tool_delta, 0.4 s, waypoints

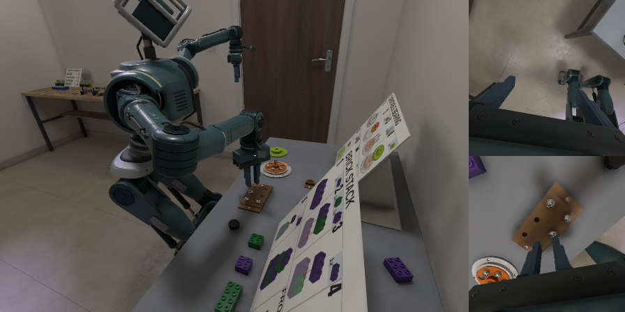R 34 441 669, 0 100 0, -87 0 -49, 21. L 4 215 1311, 0 100 0, -7 0 -100, 110. Base. Camera 490, -3 46 89, 100 6 0

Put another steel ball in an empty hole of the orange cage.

R504513523500500505500 L500500500500500500500 B500500500
